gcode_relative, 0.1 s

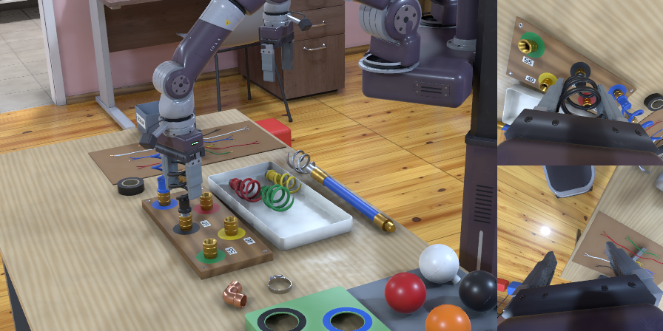R 414 27 177, 0 0 -100, 0 100 0, 94. L 339 608 110, -1 -1 -100, 96 -29 -1, 59. Camera -514 1854 803, 45 -80 -40, -88 -47 -4

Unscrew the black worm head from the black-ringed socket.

T2 G91 G1 X0.0 Y0.0 Z0.0 A-0.1 B0.1 C11.3 S54.0
